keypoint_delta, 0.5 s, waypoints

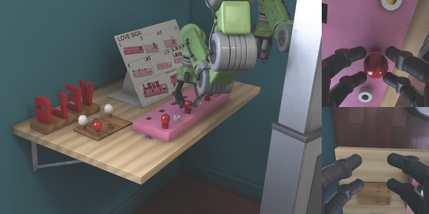R 437 558 1843, 0 100 0, -49 0 -87, 30, tips 18 -23 146, 18 23 147, -18 23 146, -18 -23 147. L 125 661 1561, 0 100 0, 94 0 -35, 22, tips 19 19 147, 18 -19 146, -18 -19 146, -18 18 146. Base. Camera 732, 2 40 92, 100 -4 0

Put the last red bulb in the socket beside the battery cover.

R500500500498500497502500504i500500500m500501500r500500500 L499477499504501498496501501t499501500i500498500m500497500r500503500 B500500500
